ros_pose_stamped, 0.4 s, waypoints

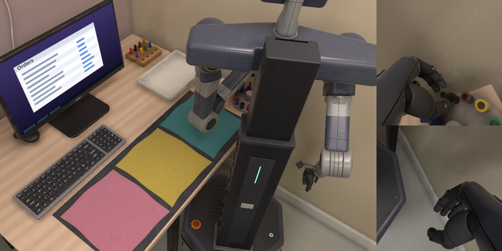R 62 -290 503, -30 1 -96, 96 0 -30, 30, tips 15 24 125, 21 69 125, 4 69 125, -12 70 122, -28 72 109. L 382 -15 796, 3 -2 -100, -94 33 -3, 20, tips 15 -29 125, 23 -64 126, 7 -64 125, -10 -40 66, -21 -40 59. Base. Camera -862 182 1843, 66 6 -74, 13 -99 4
right_pose: {position: {x: 0.0616, y: -0.2904, z: 0.5034}, orientation: {x: -0.698, y: -0.700, z: 0.104, w: 0.108}}
right_gripper: {position: 0.0298}
right_thumb: {thumb_x: 0.0152, thumb_y: 0.0243, thumb_z: 0.1246}
right_index: {index_x: 0.0208, index_y: 0.0690, index_z: 0.1255}
right_middle: {middle_x: 0.0043, middle_y: 0.0693, middle_z: 0.1252}
right_ring: {ring_x: -0.0121, ring_y: 0.0702, ring_z: 0.1216}
right_little: {little_x: -0.0275, little_y: 0.0721, little_z: 0.1094}
left_pose: {position: {x: 0.3821, y: -0.0151, z: 0.7963}, orientation: {x: -0.580, y: 0.814, z: -0.015, w: 0.007}}
left_gripper: {position: 0.0199}
left_thumb: {thumb_x: 0.0152, thumb_y: -0.0292, thumb_z: 0.1249}
left_index: {index_x: 0.0233, index_y: -0.0644, index_z: 0.1258}
left_middle: {middle_x: 0.0067, middle_y: -0.0640, middle_z: 0.1254}
left_ring: {ring_x: -0.0101, ring_y: -0.0402, ring_z: 0.0663}
left_little: {little_x: -0.0212, little_y: -0.0397, little_z: 0.0591}
base: {forward: 0.0000, left: 0.0000, turn_left: 0.000}

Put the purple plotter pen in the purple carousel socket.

right_pose: {position: {x: 0.0616, y: -0.2903, z: 0.5035}, orientation: {x: -0.698, y: -0.700, z: 0.104, w: 0.108}}
right_gripper: {position: 0.0295}
right_thumb: {thumb_x: 0.0153, thumb_y: 0.0243, thumb_z: 0.1246}
right_index: {index_x: 0.0208, index_y: 0.0686, index_z: 0.1253}
right_middle: {middle_x: 0.0043, middle_y: 0.0695, middle_z: 0.1257}
right_ring: {ring_x: -0.0122, ring_y: 0.0708, ring_z: 0.1216}
right_little: {little_x: -0.0270, little_y: 0.0725, little_z: 0.1094}
left_pose: {position: {x: 0.3929, y: 0.0234, z: 0.8273}, orientation: {x: -0.580, y: 0.814, z: -0.015, w: 0.007}}
left_gripper: {position: 0.0201}
left_thumb: {thumb_x: 0.0149, thumb_y: -0.0287, thumb_z: 0.1249}
left_index: {index_x: 0.0237, index_y: -0.0644, index_z: 0.1258}
left_middle: {middle_x: 0.0067, middle_y: -0.0644, middle_z: 0.1254}
left_ring: {ring_x: -0.0102, ring_y: -0.0402, ring_z: 0.0662}
left_little: {little_x: -0.0213, little_y: -0.0388, little_z: 0.0600}
base: {forward: -0.0001, left: 0.0000, turn_left: 0.000}
